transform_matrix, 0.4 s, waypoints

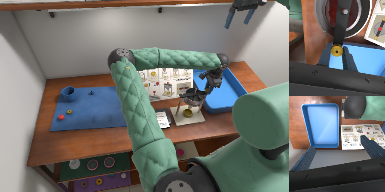R 583 -377 599, 0 0 -100, 0 100 0, 110. L 520 -292 234, 0 1 -100, 95 -30 0, 26. Base. Camera 16 380 1004, 59 -30 -75, -41 -91 4
right matrix: -1.000 0.000 -0.001 0.583 0.000 1.000 -0.001 -0.377 0.001 -0.001 -1.000 0.599; gripper: 0.110
left matrix: 0.298 0.955 0.000 0.520 0.955 -0.298 0.006 -0.292 0.006 -0.002 -1.000 0.234; gripper: 0.026
base: 0.000 0.000 0.000

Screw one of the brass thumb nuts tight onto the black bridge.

right matrix: -1.000 0.000 -0.001 0.583 0.000 1.000 -0.003 -0.377 0.001 -0.003 -1.000 0.599
left matrix: 0.934 0.358 -0.004 0.520 0.358 -0.934 0.001 -0.293 -0.004 -0.002 -1.000 0.233; gripper: 0.000
